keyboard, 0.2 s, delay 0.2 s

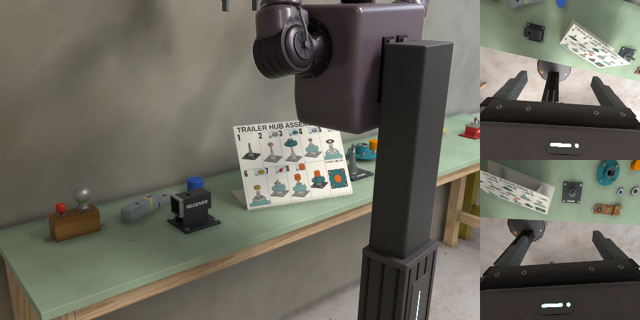R 403 120 1740, 0 100 0, 71 0 71, 110. L 3 29 1503, 0 100 0, 71 0 71, 110. Base. Camera 658, 0 31 95, 100 0 0

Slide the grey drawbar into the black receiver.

B 33 3 -2.5
